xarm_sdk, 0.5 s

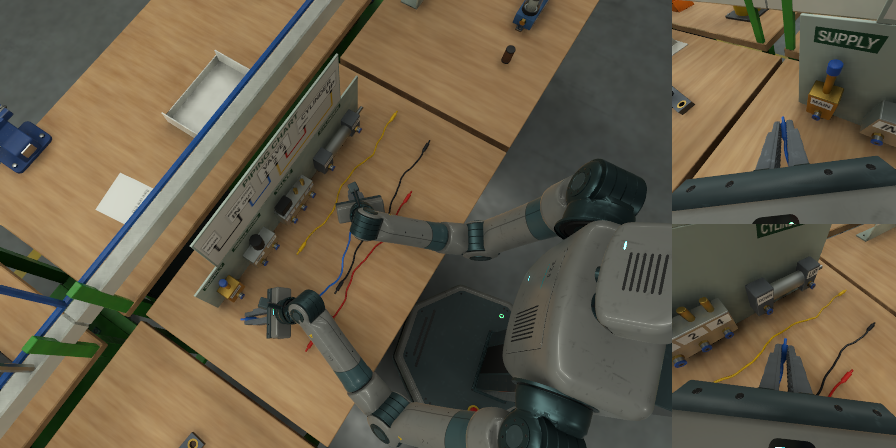R 593 -244 107, 34 -54 -77, -85 -53 0, 11. L 731 214 109, 64 27 -72, 39 -92 0, 11. Base. Camera 397 246 1467, 15 -27 -95, -93 -37 -4
right.set_servo_cartesian([592.6, -243.6, 107.3, 179.8, -39.3, -57.6])
right.set_gripper_position(71)
left.set_servo_cartesian([731.3, 213.6, 109.2, -179.9, -43.8, 23.0])
left.set_gripper_position(71)
base.move(0.0, 0.0, 0.0)

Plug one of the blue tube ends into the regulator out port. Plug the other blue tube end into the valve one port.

right.set_servo_cartesian([632.2, -145.7, 116.3, 180.1, -39.3, -33.6])
right.set_gripper_position(39)
left.set_servo_cartesian([703.8, 149.7, 119.3, -179.8, -44.2, 4.7])
left.set_gripper_position(36)
